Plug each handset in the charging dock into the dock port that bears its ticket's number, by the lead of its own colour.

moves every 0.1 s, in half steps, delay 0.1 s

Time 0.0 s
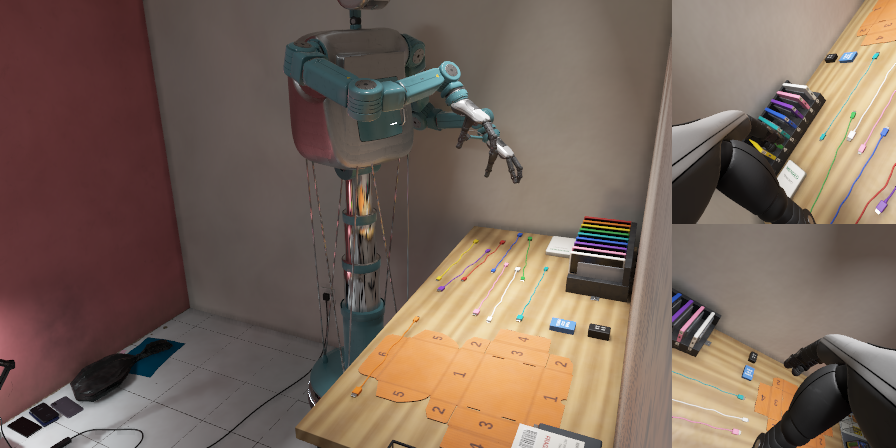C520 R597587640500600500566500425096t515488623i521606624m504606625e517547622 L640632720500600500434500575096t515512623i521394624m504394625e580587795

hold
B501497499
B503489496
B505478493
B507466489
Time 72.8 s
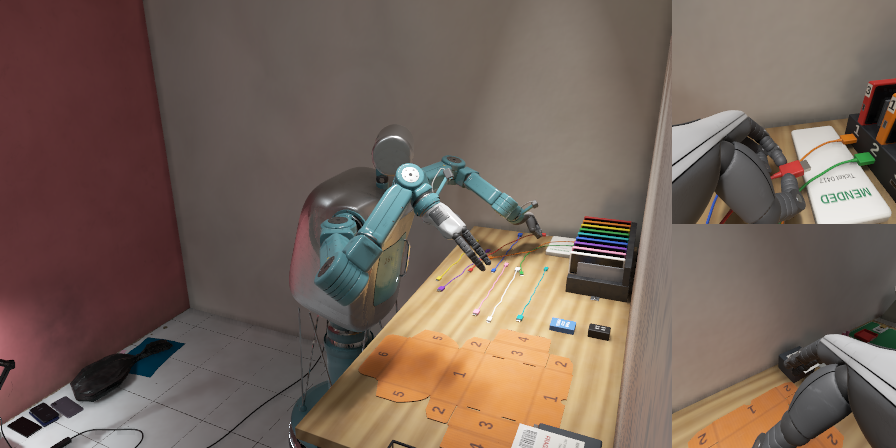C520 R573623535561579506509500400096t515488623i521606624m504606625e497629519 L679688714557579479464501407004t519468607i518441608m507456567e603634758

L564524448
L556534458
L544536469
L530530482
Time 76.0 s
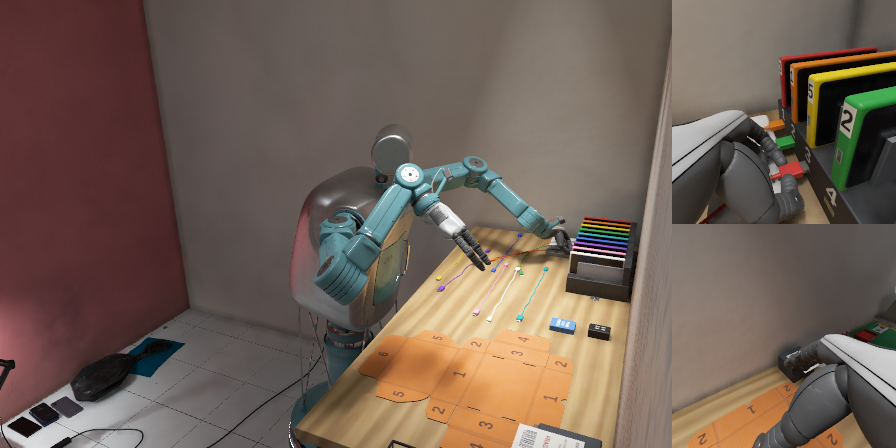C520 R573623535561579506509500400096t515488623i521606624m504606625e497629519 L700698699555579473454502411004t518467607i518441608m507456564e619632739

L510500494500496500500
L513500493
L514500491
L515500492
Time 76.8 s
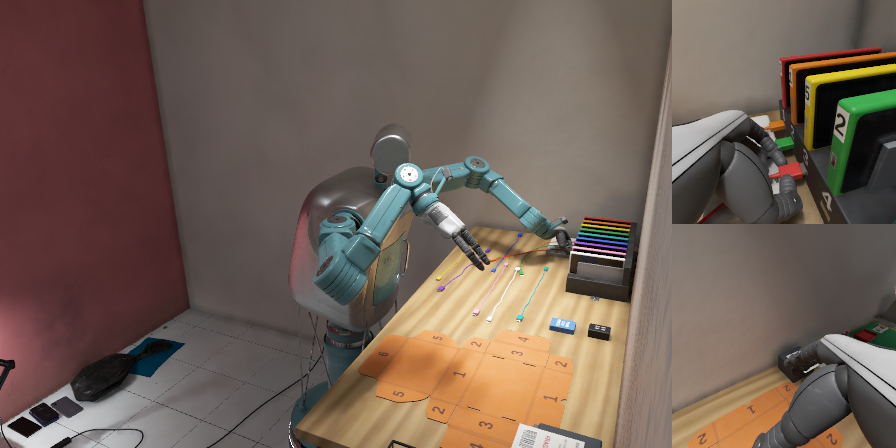C520 R573623536562579506509500400096t515488623i521606624m504606625e497629519 L700698699556580476458502409004t516467607i518441608m507455563e620632737

L512504495
hold
hold
hold
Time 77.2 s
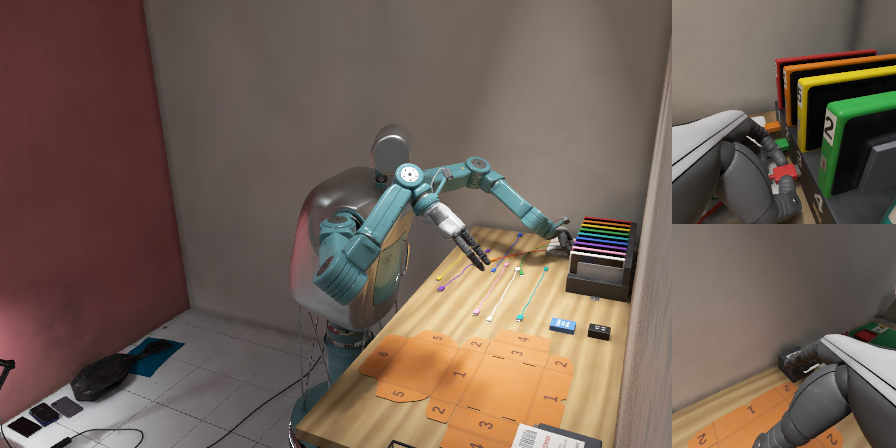C520 R573623535562579506509500400096t515488623i521606624m504606625e497629519 L702698698556579475457502410004t515467607i518441608m507455563e621632736

L509504496499500502500
L512504495499498502500
L514504496500496500500
L514504494
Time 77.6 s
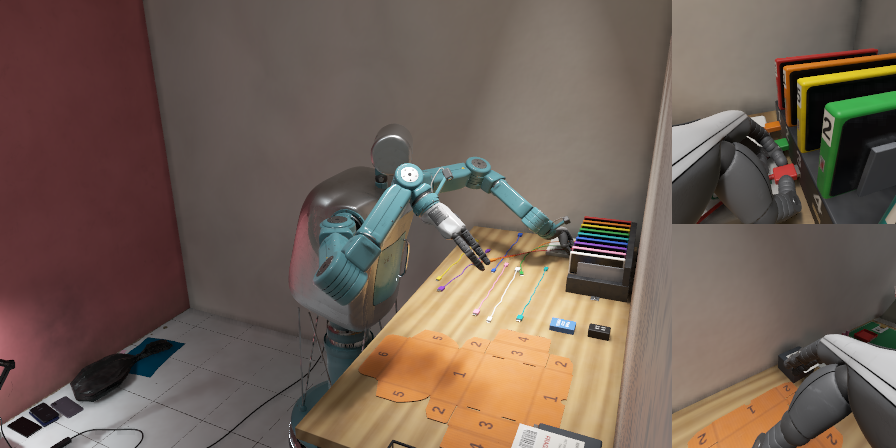C520 R573623535562579506509500400096t515488623i521606624m504606625e497629519 L702698698556579476459502409004t515467607i518441608m507455563e621632735

L516504495499498502500
L517504493499496502500
hold
hold
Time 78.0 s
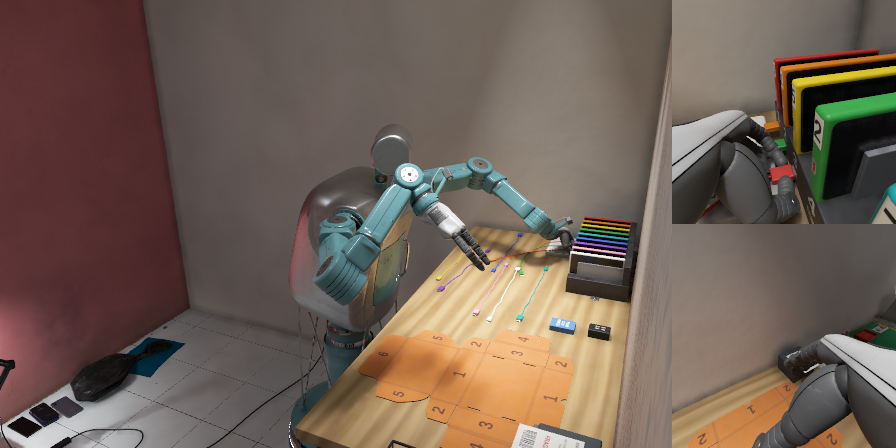C520 R573623535562579506509500400096t515488623i521606624m504606625e497629519 L703698697556580478461502408004t514467607i518441608m507455563e622632734

hold
L504502500498512499500
L500502500498522499500t505479487i504520486
L500502500500518500500t501492496i501508496
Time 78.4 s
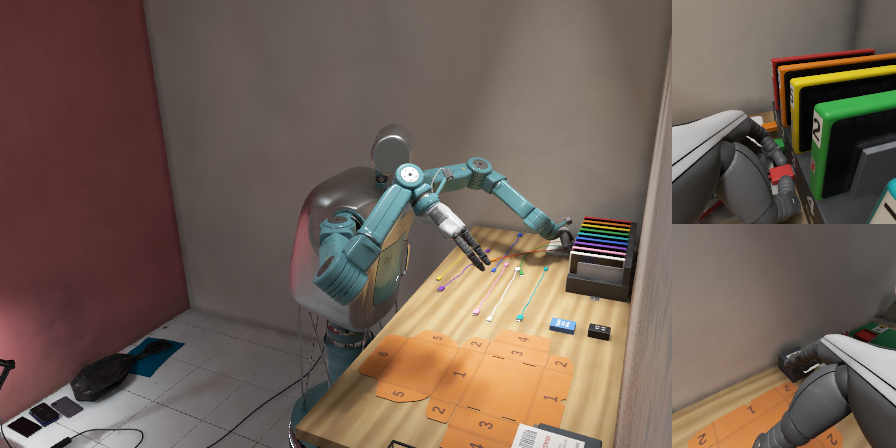C520 R573623535561579506509500400096t515488623i521606624m504606625e497629519 L703698697556579475456502410004t515467607i518441608m507455563e622632734

Lt499500500i500499500
Lt498501500
Lt498503500i500498500
Lt499504501i500497500
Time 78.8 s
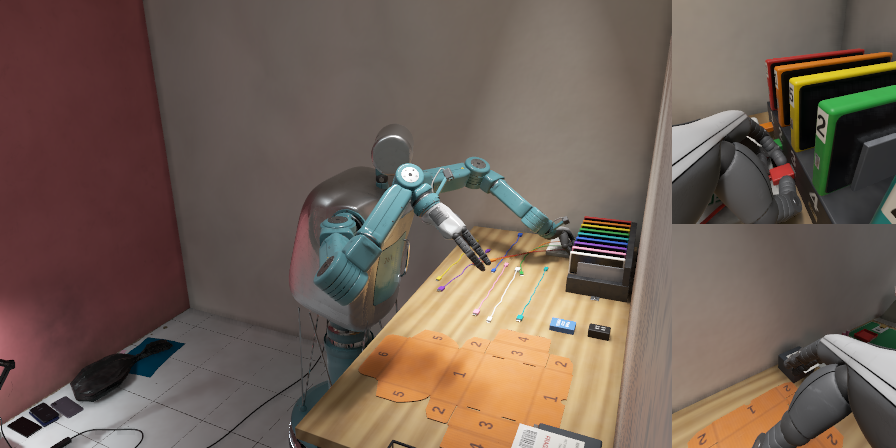C520 R573623535561579506509500400096t515488623i521606624m504606625e497629519 L703698697554579472452502412005t515468607i518440609m507455563e620632737

Lt499504501i500496500
Lt500503499i500495500
Lt500500499i499495501
Li499495501
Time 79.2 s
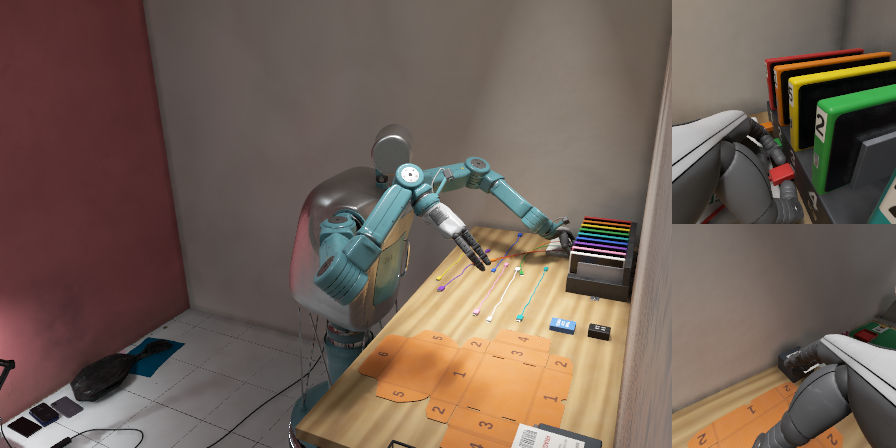C520 R573623535561579506509500400096t515488623i521606624m504606625e497629519 L703698696554579472452502413011t514472607i519438607m507455563e620632737

L501502503
L491504509497500501500i499495502
L481504515495500502500
L475504518
L475504518
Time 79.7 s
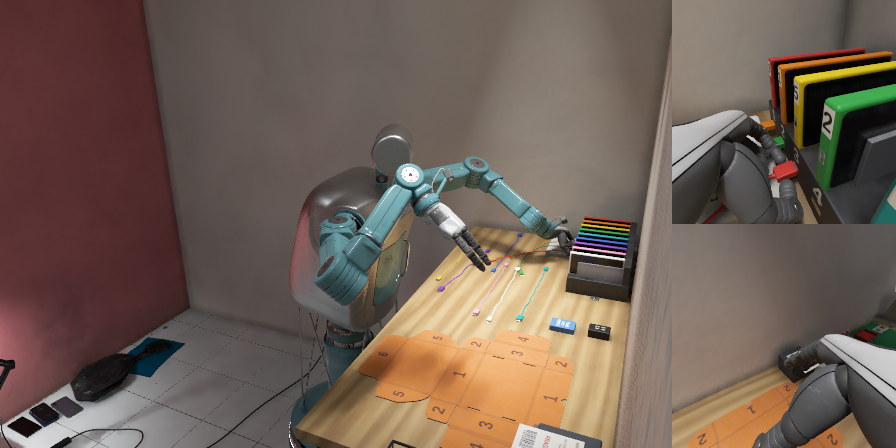C520 R573623535561579506509500400096t515488623i521606624m504606625e497629519 L701698697554579470451501413010t514471607i518436608m507455563e619632739

L484504514
Li500501500
Lt499499500
Lt503497500i500504499m500502512
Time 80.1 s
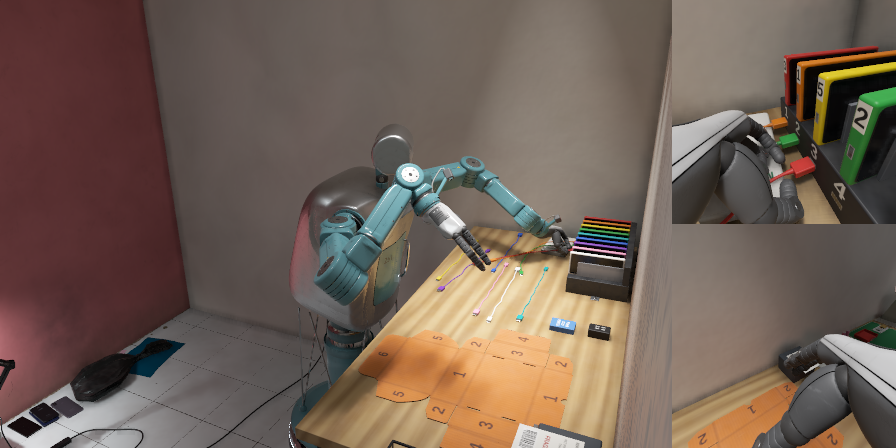C520 R573623535561579506509500400096t515488623i521606624m504606625e497629519 L698698700554579470451500413012t515471607i518434609m507455563e617633742

Lt503495500i501507499
hold
Li501506499
Li500504500
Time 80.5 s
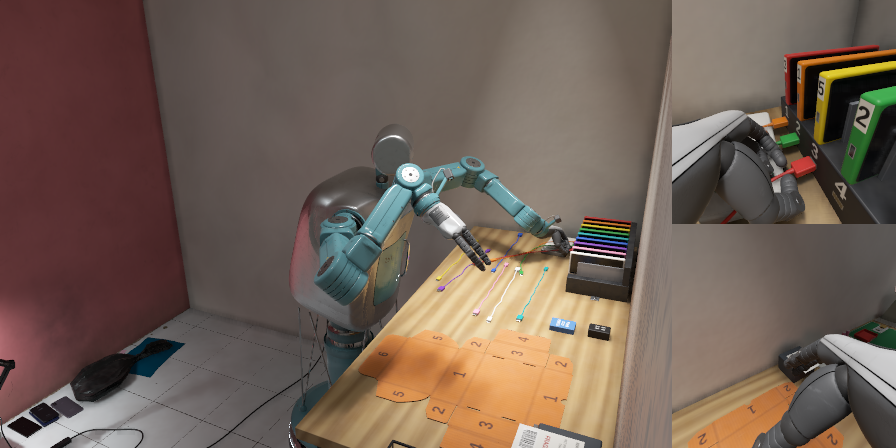C520 R573623535561579506509500400096t515488623i521606624m504606625e497629519 L698699700554579470451500413003t518467607i518441608m507457574e617633743

Lt500499500
Lt500498499
Lt500497500
Lt500496497i501505497m500499499
Lt502488493i503513492m500500497
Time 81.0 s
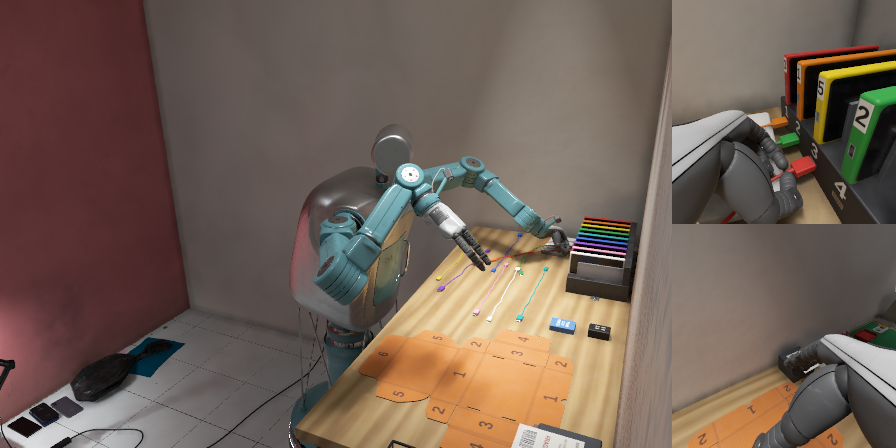C520 R573623535561579506509500400096t515488623i521606624m504606625e497629519 L698699700554579470451500413000t518465606i518443608m507457575e617633743

Lt502482488i504519487
L503500499500498500500t502487492i503513492m500500497
L505500498500494500500t501491495i502509495m500500497
L506500497500490500500t501494497i501506498m500500497
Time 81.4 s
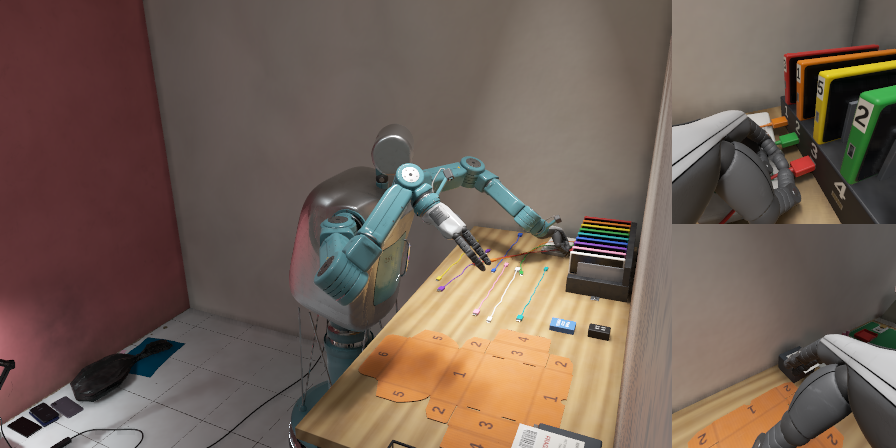C520 R573623535561579506509500400096t515488623i521606624m504606625e497629519 L698699700554579470452500412000t518461605i519448606m507457572e617633742

L509502496500488500500t500498500i500502500m500500497
L510502494500488500500t500499500i500501500m500500497
L511500492500490500500t500500501i500501500m500500497
L512500490t501502501i500500501m500499499
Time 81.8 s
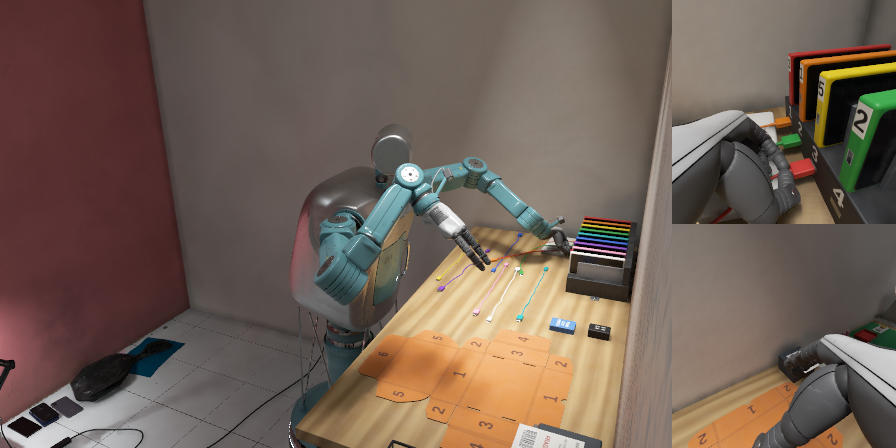C520 R573623536561579506509500400096t515488623i521606624m504606625e497629519 L698699700556579475459500409000t517461605i519448606m507457568e619633739

L514500491t501502501m500500502
L514500491m499500504
Lm499500504
hold
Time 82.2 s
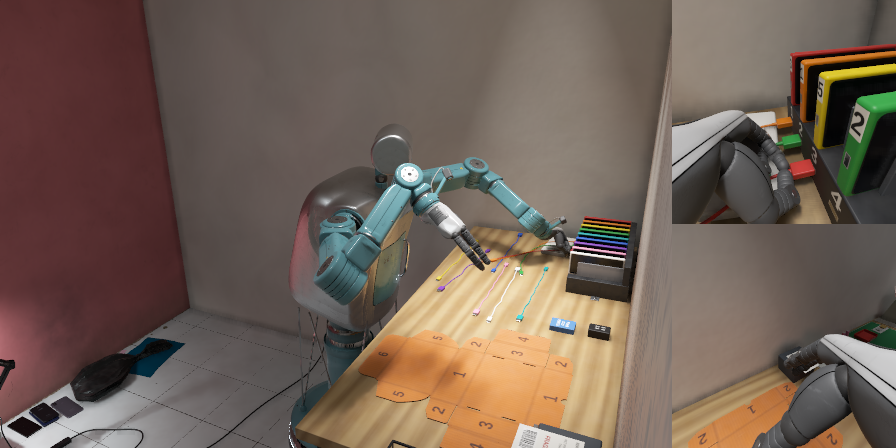C520 R573623536562579506509500400096t515488623i521606624m504606625e497629519 L699699700556579477462500408000t517462605i519448606m507457568e620633738

Lm500500502
L512498490
L504498493500512500500
L497498496500524500500m500500501
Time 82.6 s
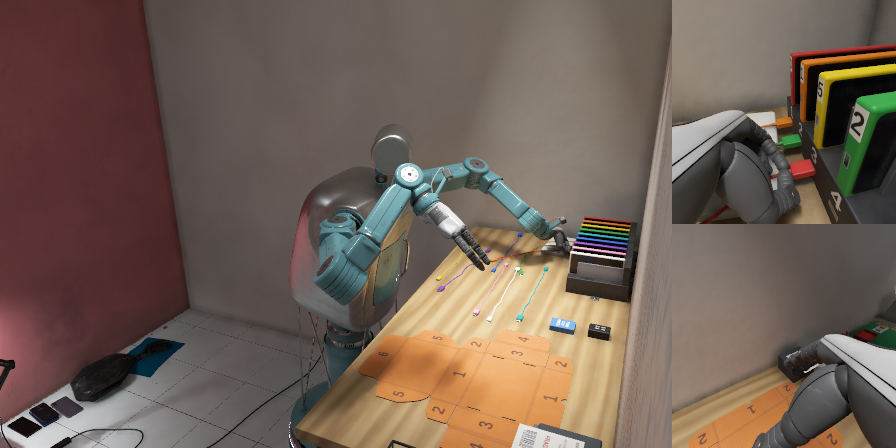C520 R573623535561579506509500400096t515488623i521606624m504606625e497629519 L699699700556579475459500409000t517462605i519448606m506457571e619633739

L496500498500520500500t500502501i499497501m500500502
L496500498t500503501i499494501
Lt500504501i499492501m500500502
Lt500504500i499492500
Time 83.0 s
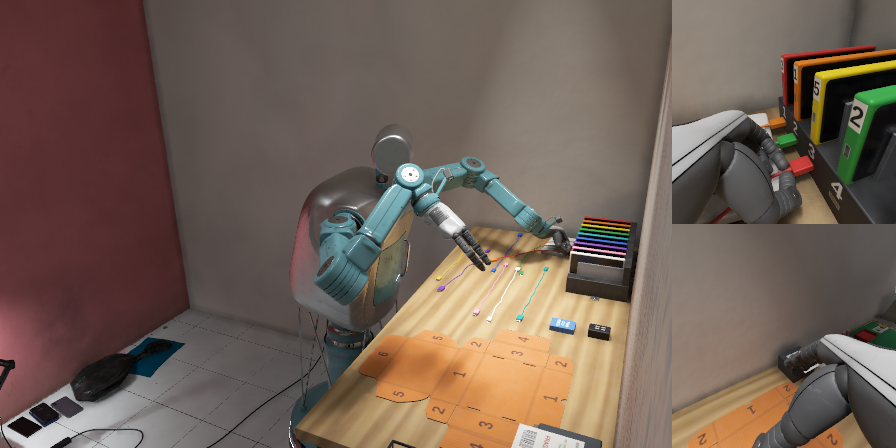C520 R573623535561579506509500400096t515488623i521606624m504606625e497629519 L698698699553579470451500413000t518464606i519444607m506457573e617633742

Li499495500
hold
hold
L499498502
L489484503
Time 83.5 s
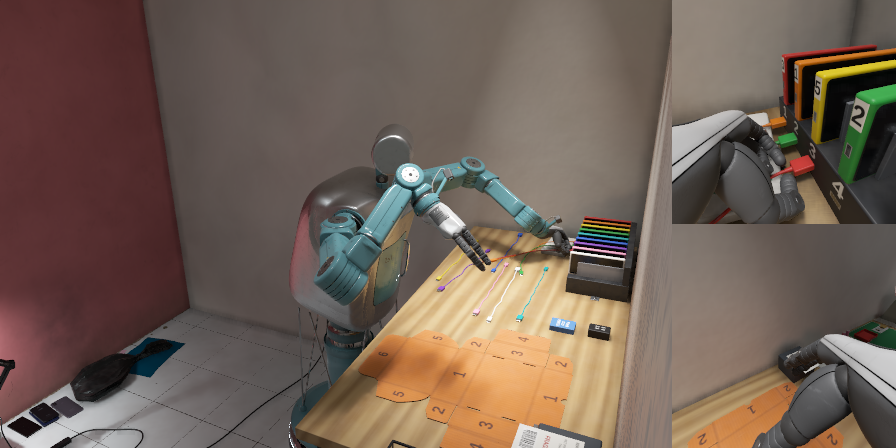C520 R573623535561579506509500400096t515488623i521606624m504606625e497629519 L698699699553579470451500413005t518468606i518438608m506457574e617633742

L478464504
L466446500
L457434495
L449420482500504500500e474482532
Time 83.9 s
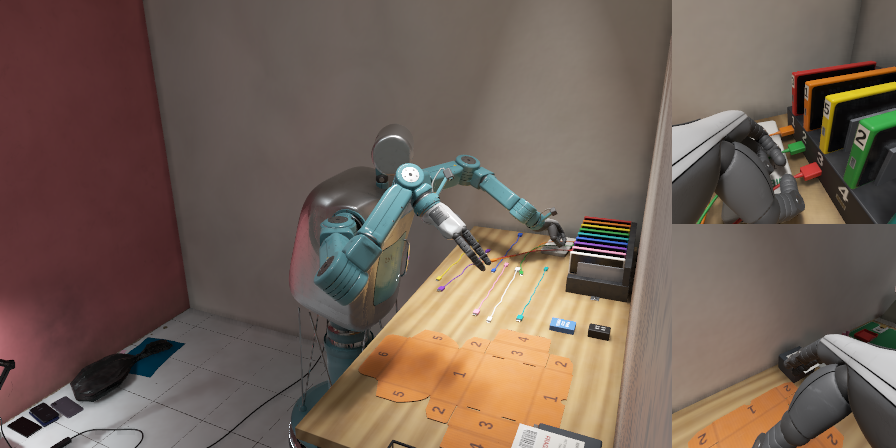C520 R573623535561579506509500400096t515488623i521606624m504606625e497629519 L692690700554579470451500413005t518468606i518438608m506457574e614632746

L441412471500510500500e476478528
L437406457500518500500
L435406447500524500500
L433408442499524502500
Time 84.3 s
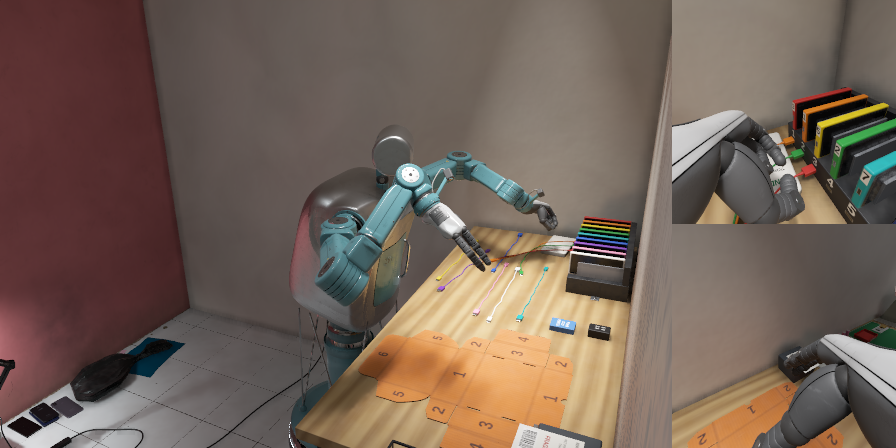C520 R573623535561579506509500400096t515488623i521606624m504606625e497629519 L680671692551579465443500418005t518468606i518438608m506457574e609628752

L431412438499524502500
L428414435500524500500
L426416434500522500500
L425420433500516500500
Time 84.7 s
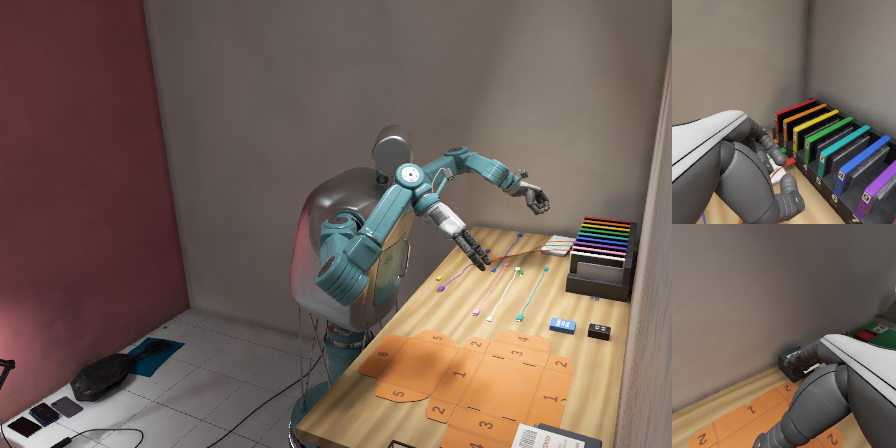C520 R573623535561579506509500400096t515488623i521606624m504606625e498629519 L665652679544579457430500429005t518468606i518438608m506457574e608624752

L426424431501512503500e521434452
L430434436501508503500e519432447
L439442445e514436448
L449456455e508446455
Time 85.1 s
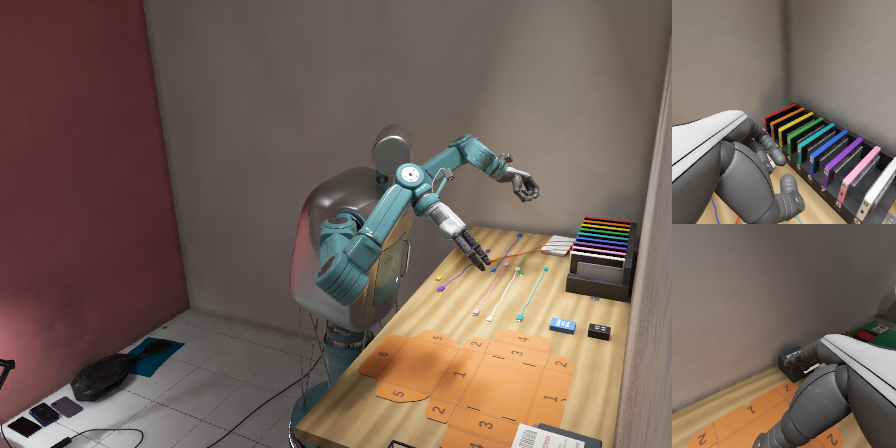C520 R573623535561579506509500400096t515488623i521606624m504606625e497629519 L648636664540579454425500434005t518468606i518438608m506457574e613608741

L462466464
L479480480
L492492494
hold
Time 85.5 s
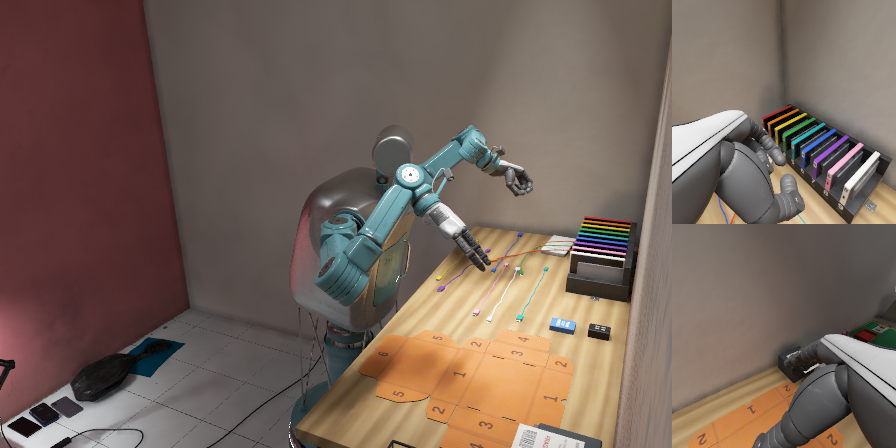C520 R573624535561579506509500400096t515488623i521606624m504606625e498629519 L642631659540579454425500434005t518468606i518438608m506457574e613603735

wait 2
Ri499500500m500493500
Ri497500500m500467494
Ri495500500m501444473
Ri495500500m502447456
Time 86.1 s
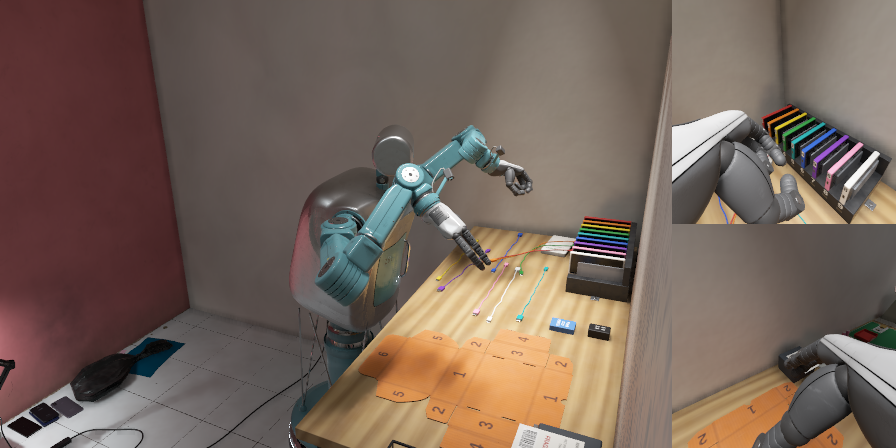C520 R573623535561579506509500400093t515488623i519606624m504587623e498629519 L642631659540579454425500434005t518468606i518438608m506457574e613603735

Rm502469459
hold
Rm500497491
Rm500499494
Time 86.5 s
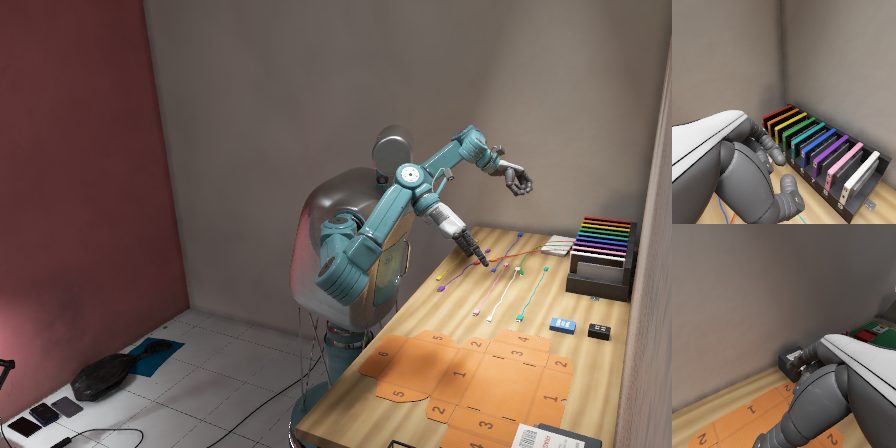C520 R573623535561579506509500400072t515488623i515605624m506544580e498629519 L642631659540579454425500434005t518468606i518438608m506457574e613603735

hold
B499500503
B498501510
L500500500 B496502520
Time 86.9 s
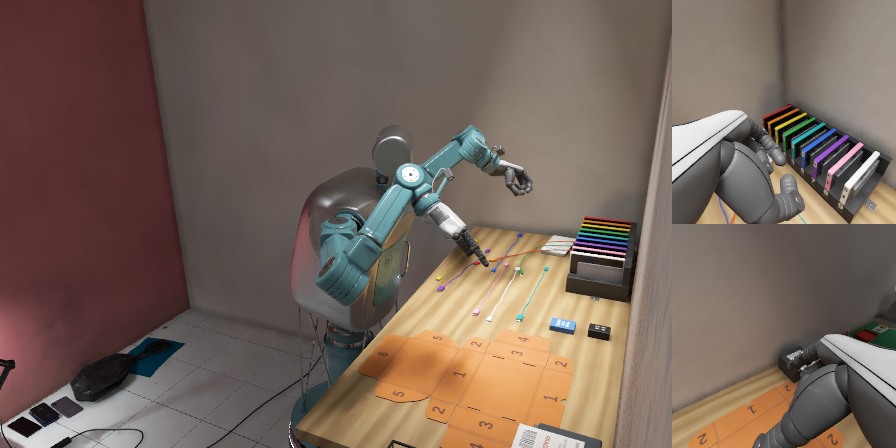C520 R574624536561579506510500400071t515488623i515605624m506543574e498629519 L642631660540579454425500434005t518468606i518438608m506457574e613603736

B494504529
B492505538
B491505546
B489505554
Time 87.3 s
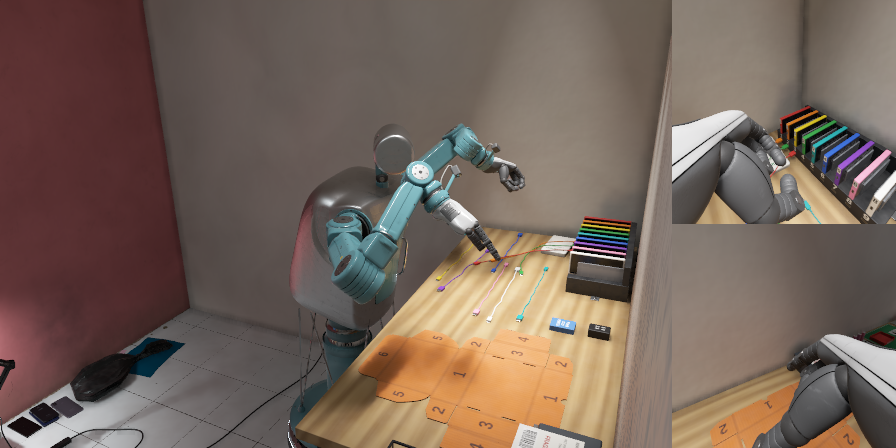C520 R582624545561579511518500402071t515488623i515605624m506543574e508629522 L641631674544579458431500428005t518468606i518438608m506457574e605603748

B488506560
B486507566
B485508571
B485508575
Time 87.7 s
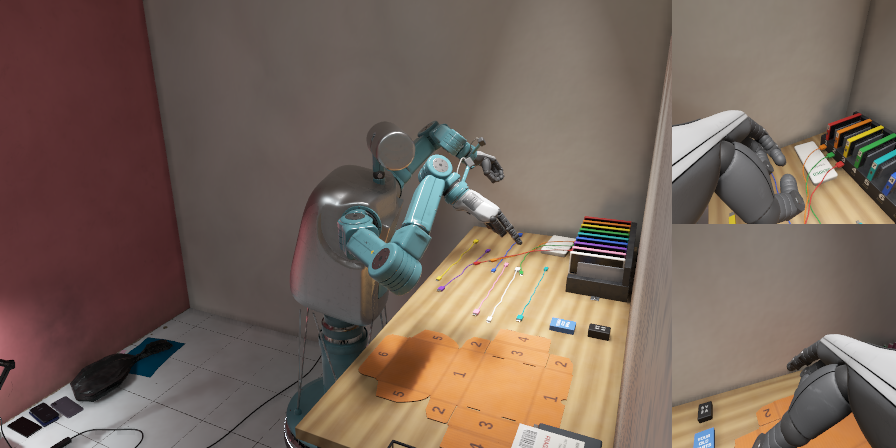C520 R599624567558579522536500407071t515488623i515605624m506543574e530629531 L632631705551579466445500416005t518468606i518438608m506457574e584603770

B484508577
B484508579
B484508579
B484508579
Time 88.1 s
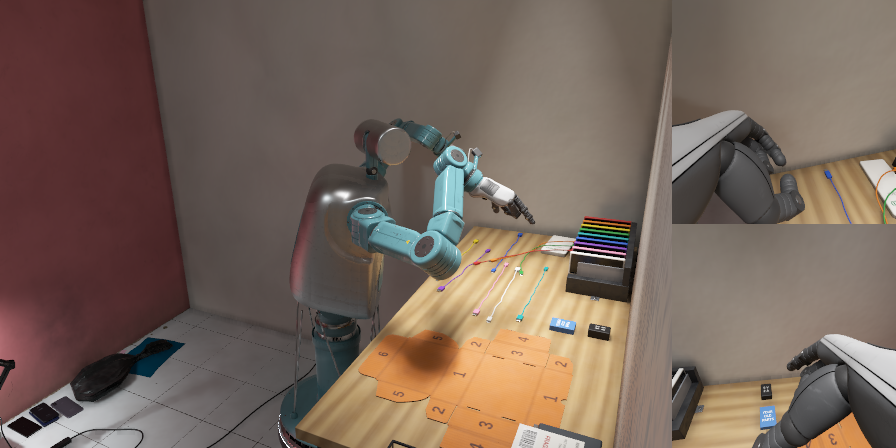C520 R614624599551579535557500418071t515488623i515605624m506543574e556629548 L614631741558579479466500406005t518468606i518438608m506457574e551603794

B484508577
B485508574
B485508570
B486507565
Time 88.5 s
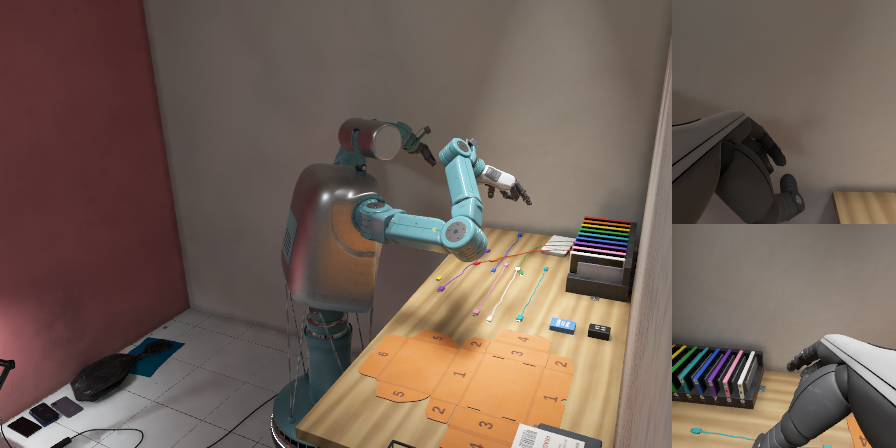C520 R620623635541579546575500433071t515488623i515605624m506543574e576629571 L587631773561579493490500401005t518468606i518438608m506457574e514603808

B488506559
B490505552
B491505545
B493504537
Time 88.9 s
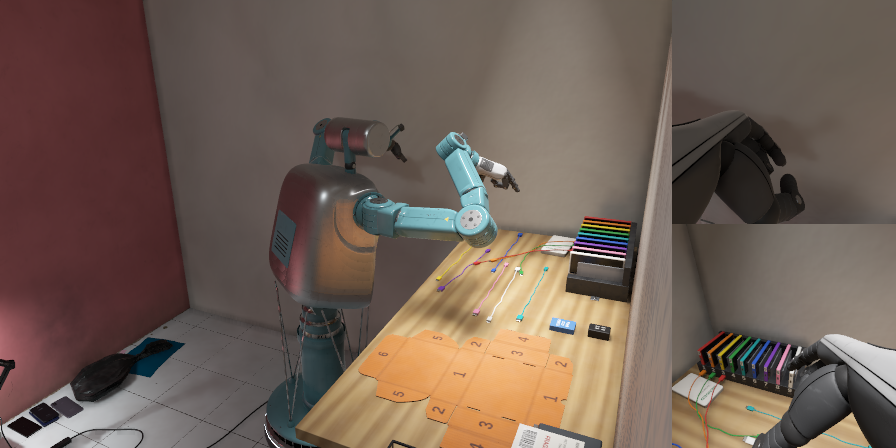C520 R620623663532579553586500448071t515488623i515605624m506543574e588629592 L561631792561579505508500400005t518468606i518438608m506457574e483603814

B495503528
B496502518
B498501509
hold
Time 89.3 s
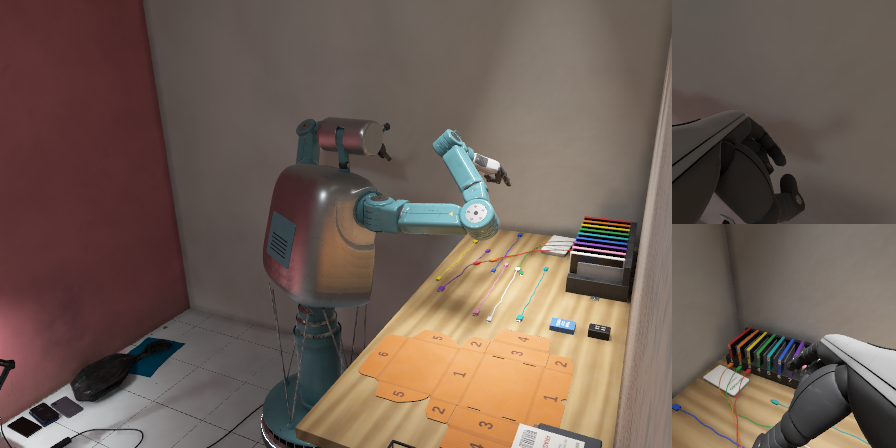C520 R618624676527579555590500456071t515488623i515605624m506543574e592629603 L548631800560579510517500402005t518468606i518438608m506457574e467603814

hold
hold
hold
hold
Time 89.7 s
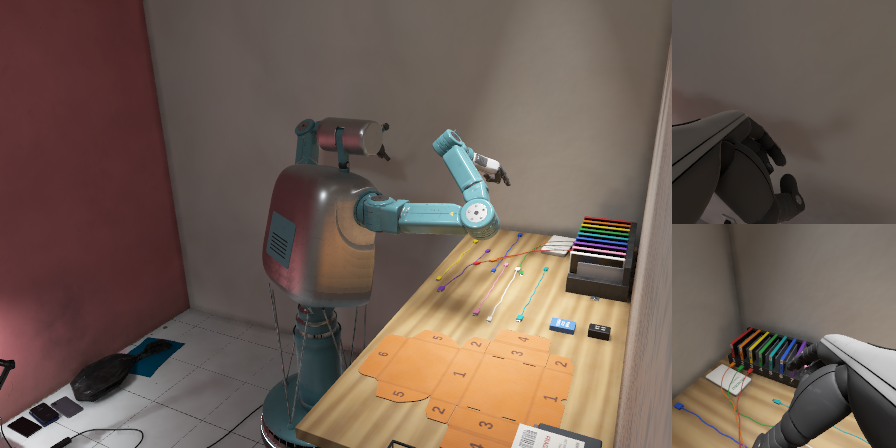C520 R618623677527579556590500457071t515488623i515605624m506543574e593629603 L547631800560579511518500402005t518468606i518438608m506457574e467603814

hold
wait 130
R503514504503502504500t500503501i500492502e496498495
R506526510507506508500t500508502i500486502e494498490
R510530512511512517500t500511501i500484497e495494488
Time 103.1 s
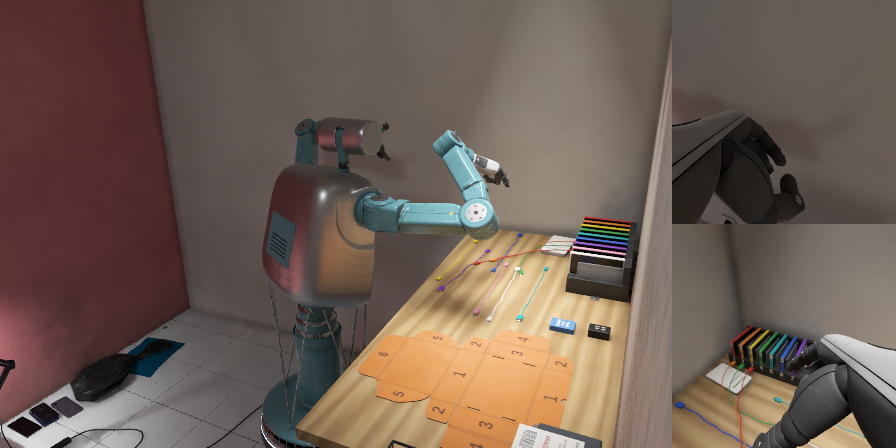C520 R618626678526578557589503455065t515490624i515599625m506543574e592629602 L547631800560579511518500402005t518468606i518438608m506457574e467602814

R511530513518518525500t500512500i500488494e496488495
R513530514523526533500t500510498i500490487e499488502
R515532515525532538500t500509493i501489485e502488505
R514534516525536543500t500511487i501489489e507492513
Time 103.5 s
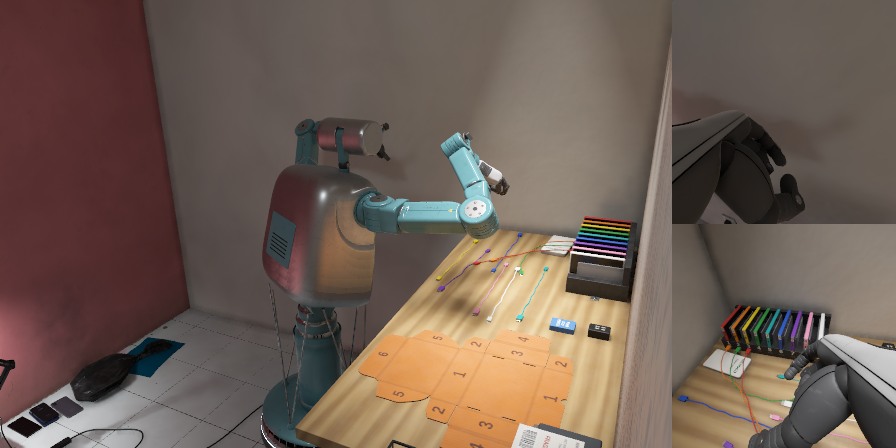C520 R621633681519574565576531443042t516505623i516581614m506543574e592626602 L547631800560579511518500402005t518468606i518438608m506457574e467602814

R514536516524540544500t500511484i501490494
R517534516522544543500t501510488i501490499e512502520
R515532515520546543500t501512493i500494499e510498519
R511530513518548543500t501511498i501495500e511498522
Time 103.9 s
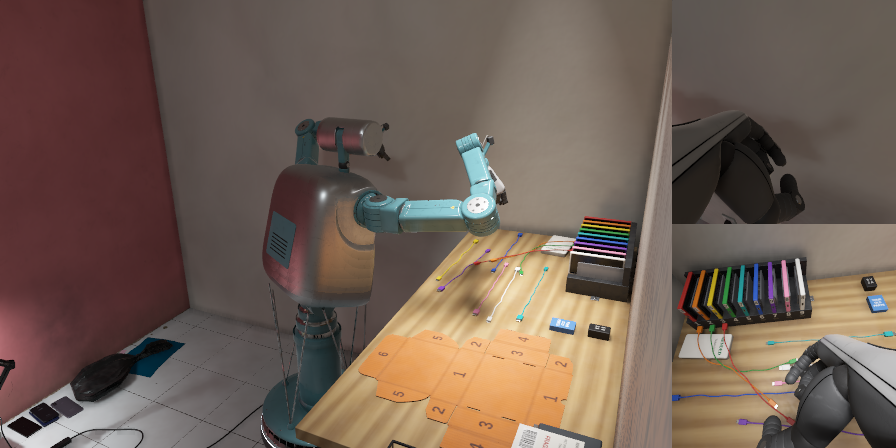C520 R623639684517569571546558433025t516516608i517570608m506543574e594627605 L547631800560579511518500402005t518468606i518438608m506457574e467603814

R512530511514550541500t501510499i501497500e512500524
R512528511510550541500t500503499i501494498m500500499e510492524
R509528509508552540500t500496500i500498500m500501500e510494524
R509528509506554540500t500499500e511498526
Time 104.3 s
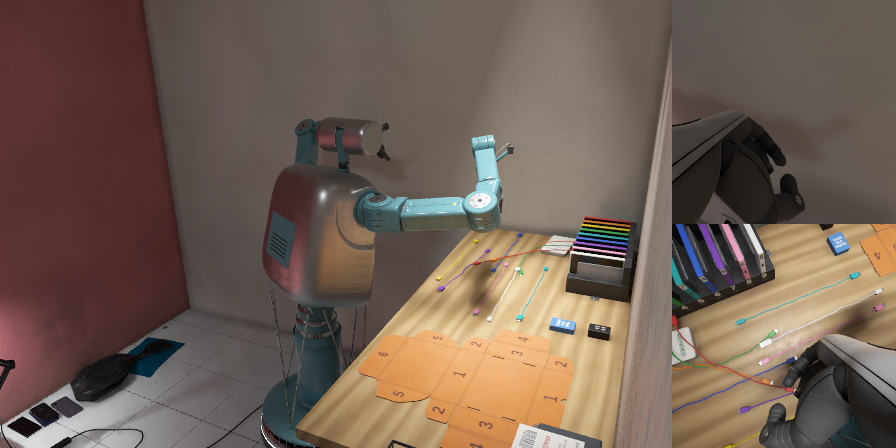C520 R626645687522568570500572430013t517526606i518565607m506543574e596626610 L547631800560579511518500402005t518468606i518438608m506457574e467603814

R508528511504554540500t500502500e509494525
R507528508500554538500e507488524
R505528507496556537500t500504498i500495498
R503528506494556537500t501512495i502487494m500500497
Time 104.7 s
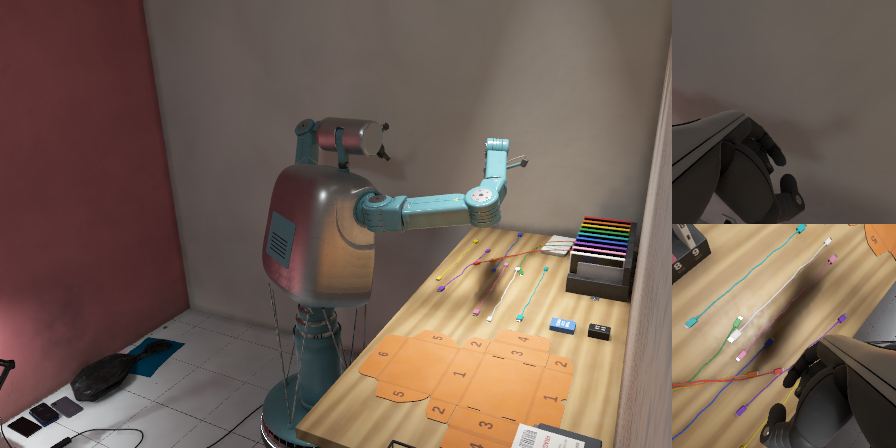C520 R628652688529575559448564444012t517527606i518565608m506544574e598624617 L547631800560579511518500402005t518468606i518438608m506457574e467602814

R502530508492554536500t501501500i500501500m500500501
R501530507490554536500m500500501
R500528504487556536500t500495503
R500528504484556535500
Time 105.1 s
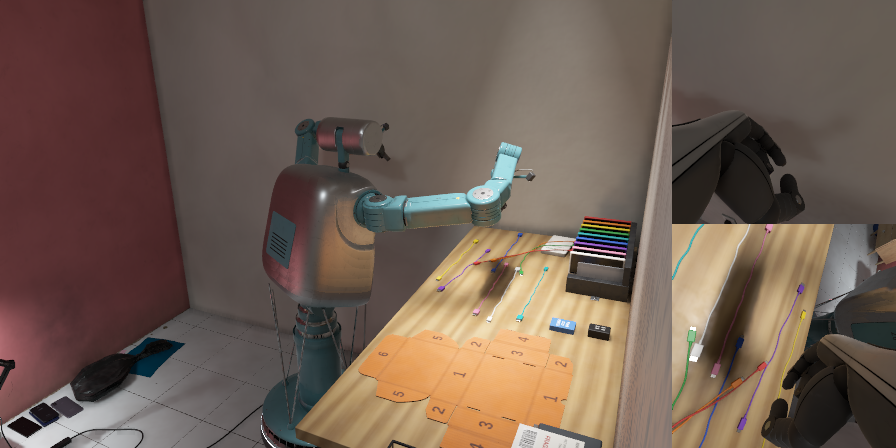C520 R628658689528585544418545465009t518530605i518564607m506544574e600626622 L547631800560579511518500402005t518468606i518438608m506457574e467602814

R500530504482556534500
R499528506480554533500
R497528505478554533500
R497528505476554533500
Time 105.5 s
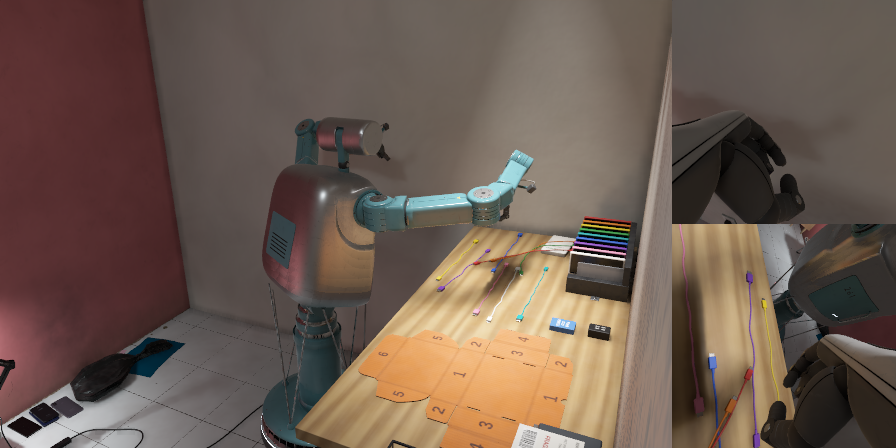C520 R627665689516597518401516502011t518529606i518566608m506544574e602629631 L547631800560579511518500402005t518468606i518438608m506457574e467602814

R497528505477554531500
R495530504474554532500
R495530504472552531500
R497532505471552530500
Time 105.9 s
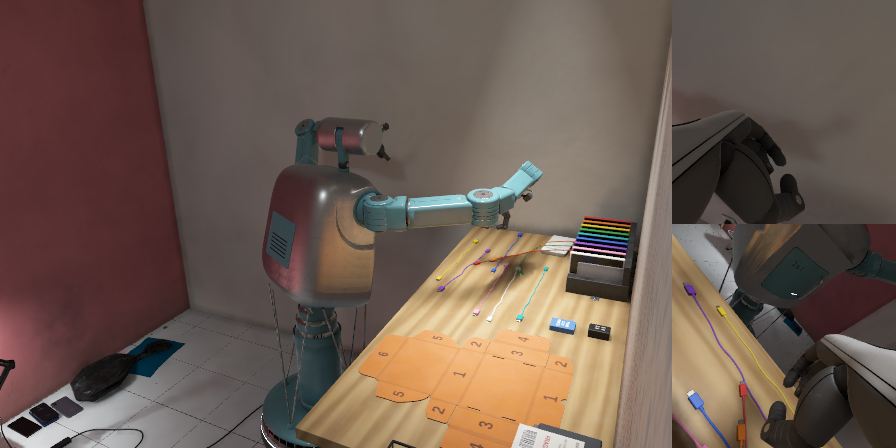C520 R626671689496600497408497540011t518529607i518566608m506544574e603632636 L547631800560579511518500402005t518468606i518438608m506457574e467602814

R496532507471552530500
R496534507471550530500
R498534508469550529500
R498536508469548529500
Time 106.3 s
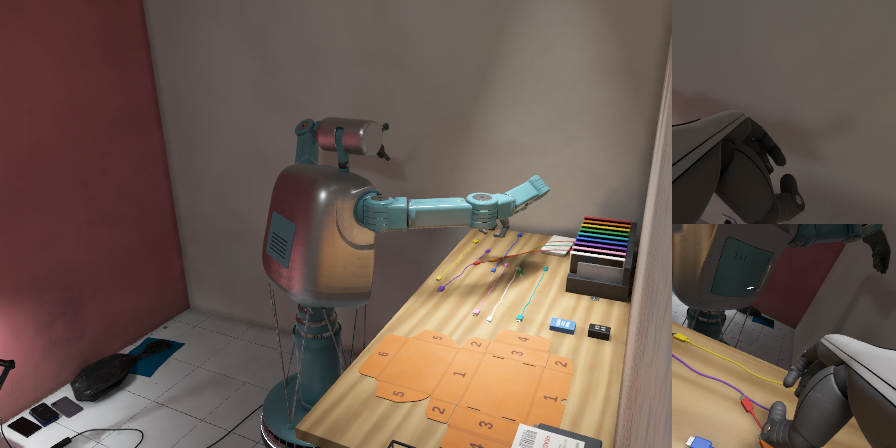C520 R624677690473595483427492568011t518529607i518566608m506544574e603636640 L547631800560579511518500402005t518468606i518438608m506457574e467602814

R500536509472546528500
R500536509473540524500
R500538509478532520500
R501544507484522512500
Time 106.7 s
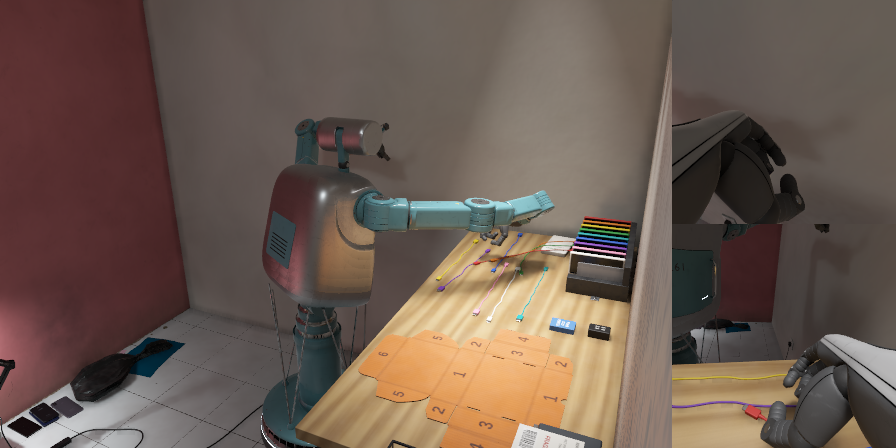C520 R623685692449583476454497589011t518529607i518566608m506544574e602641646 L547631800560579511518500402005t518468606i518438608m506457574e467602814

R502546508492512507500
R502530505
hold
hold
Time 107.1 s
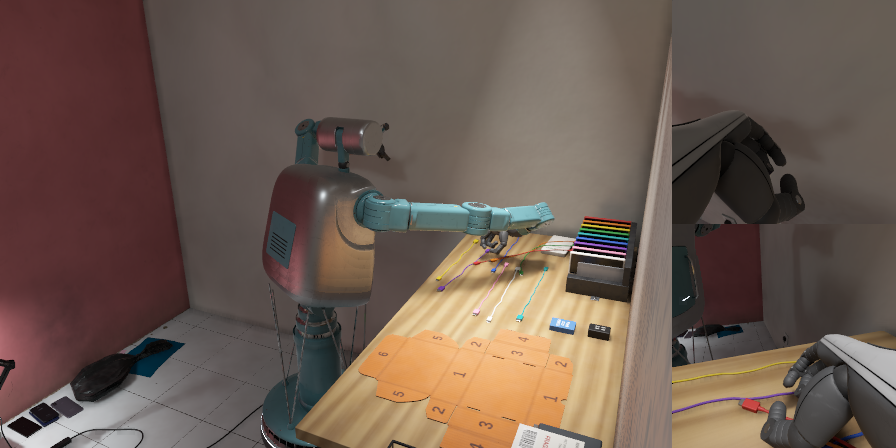C520 R623692693443579476461500592011t518529607i518566608m506544574e601646652 L547631800560579511518500402005t518468606i518438608m506457574e467602814

hold
hold
hold
R479518493500498500500
R456536486
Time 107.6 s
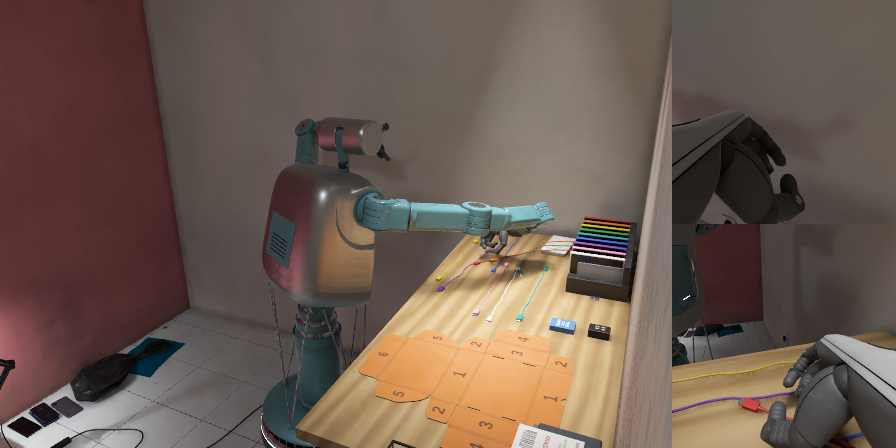C520 R622693693444579476460500592011t518529607i518566608m506544574e601646648 L547631800560579511518500402005t518468606i518438608m506457574e467602814

R453542482500498500500
R464538487e498510453
R479528493e499506477
R491518495
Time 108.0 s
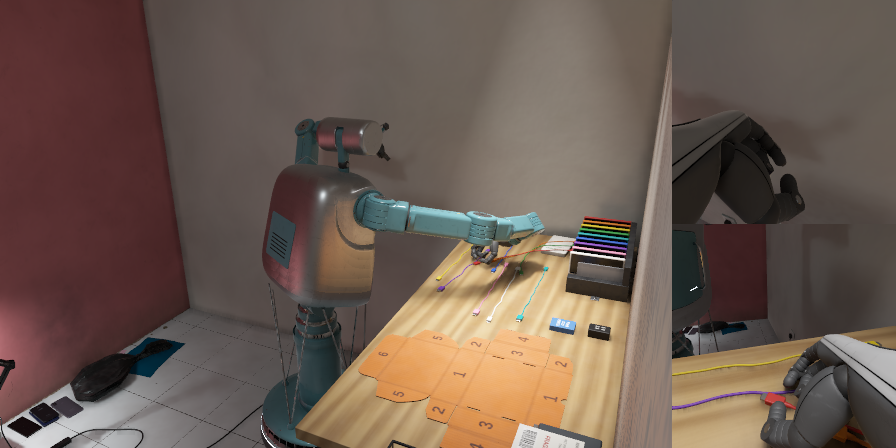C520 R614700690444579475459500591011t518529607i518566608m506544574e601649638 L547631800560579511518500402005t518468606i518438608m506457574e467602814

R496510498
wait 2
Rt500503500i500497500
Rt500505500i500495500
hold
